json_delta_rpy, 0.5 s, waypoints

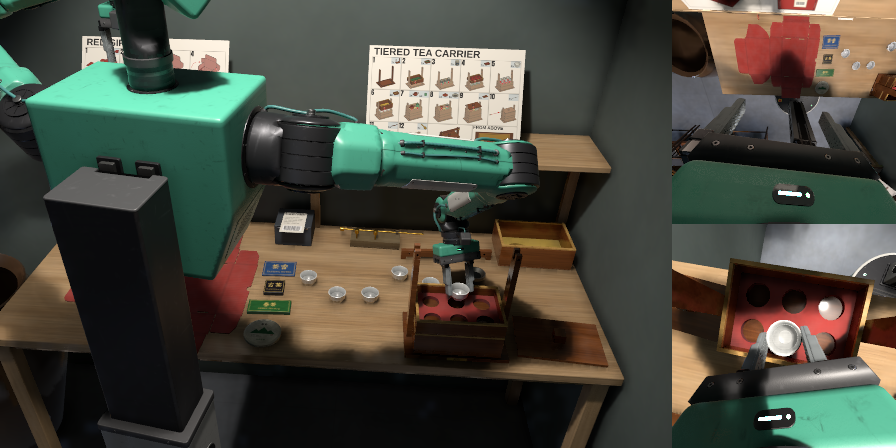R 436 -547 923, -40 -21 -89, -48 88 1, 48. L 423 251 1457, 0 0 -100, 0 -100 0, 110. Base. Camera -752 -481 1868, 82 18 -55, 22 -98 1

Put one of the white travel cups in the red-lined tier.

{"right": {"position": {"x": 1.9, "y": 3.9, "z": -18.3}, "rotation": {"roll": -0.5, "pitch": -0.5, "yaw": 0.3}, "grip": 0.38}, "left": {"position": {"x": -0.6, "y": 0.2, "z": 0.1}, "rotation": {"roll": -0.1, "pitch": 0.0, "yaw": 0.0}}}
